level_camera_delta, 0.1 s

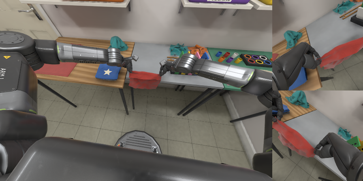R 166 474 434, -21 98 2, -7 -4 100, 0, tips 15 38 125, 17 51 125, 6 45 63, -10 43 56, -22 42 51. L -42 471 460, 20 98 -3, -14 0 -99, 0, tips 16 -39 123, 17 -54 124, 7 -45 63, -10 -43 56, -22 -42 51. Base. Head 8 54. Camera 557, -1 85 53, 100 1 0

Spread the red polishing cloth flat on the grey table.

R503512521500500500500t502519493i503482493m500500500r500500500l500500500 L503513519500500500500t500489496i501510496m500500501r500501501l500500500 B500500500 E500500
